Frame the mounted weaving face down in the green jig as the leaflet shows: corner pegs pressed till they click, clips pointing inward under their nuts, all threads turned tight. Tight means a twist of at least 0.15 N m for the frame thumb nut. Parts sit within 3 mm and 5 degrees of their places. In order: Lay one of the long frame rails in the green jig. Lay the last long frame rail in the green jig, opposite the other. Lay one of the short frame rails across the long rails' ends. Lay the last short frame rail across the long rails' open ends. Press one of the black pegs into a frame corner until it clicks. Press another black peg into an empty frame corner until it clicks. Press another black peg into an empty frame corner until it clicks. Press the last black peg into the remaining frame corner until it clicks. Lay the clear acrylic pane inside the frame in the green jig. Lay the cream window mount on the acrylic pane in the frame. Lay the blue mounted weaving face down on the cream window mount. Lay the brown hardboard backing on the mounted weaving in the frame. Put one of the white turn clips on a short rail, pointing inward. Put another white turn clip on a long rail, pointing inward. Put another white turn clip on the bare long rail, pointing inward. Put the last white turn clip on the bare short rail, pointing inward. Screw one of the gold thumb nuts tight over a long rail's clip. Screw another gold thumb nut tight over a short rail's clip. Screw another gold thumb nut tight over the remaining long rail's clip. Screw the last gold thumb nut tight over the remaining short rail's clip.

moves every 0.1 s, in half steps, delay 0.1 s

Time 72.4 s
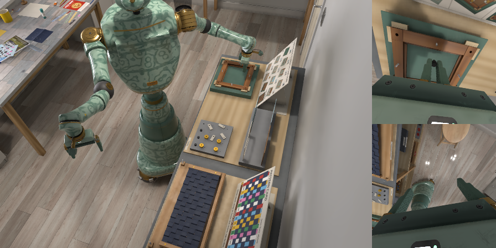C552 R370785432501600500403501474110e384756497 L573854633499600499467499406013e506787658

L572502597
L562514585
L540528554
L516534521
R499500499 L501526504
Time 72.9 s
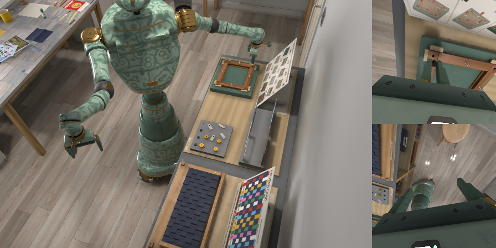C552 R370784432501600500403501474110e384756497 L587859651500600499467499406013e516785653

hold
hold
L500500500
hold
hold
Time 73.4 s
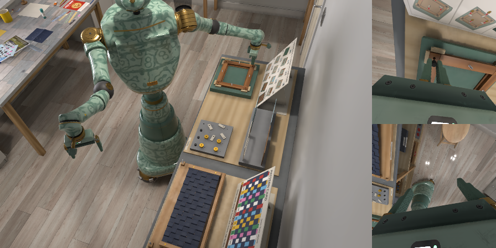C552 R370784432501600500403501474110e384756497 L587860651500600500467500406013e517786653

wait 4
L500504500500500497500
L500508500
L499510499
L500508500
L500508500
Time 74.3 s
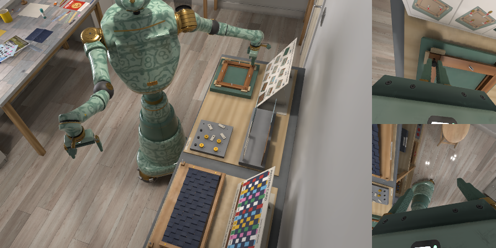C552 R370784432501600500403501474110e384756497 L587862651501600500467501406013e516787652

L500508500
L500510500
L500510500
L500512500
L500514500
